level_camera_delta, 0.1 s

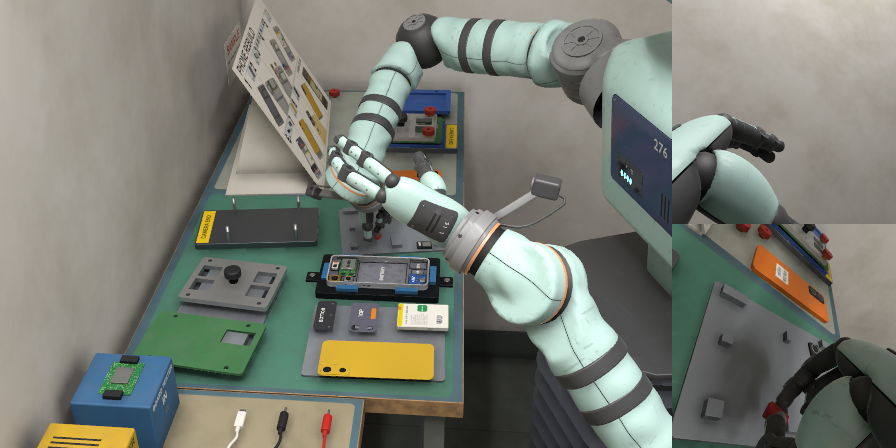R 36 843 1300, -1 100 0, 48 0 88, 2, tips 15 27 91, 16 47 92, 5 37 55. L 29 420 800, -37 -17 91, 83 39 41, 81, tips 13 10 103, 18 -89 104, 3 -89 105. Base. Camera 872, -2 53 85, 100 4 0

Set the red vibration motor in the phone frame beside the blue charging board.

R508500488500540500498t501505498i501496498m500501499 B500500500
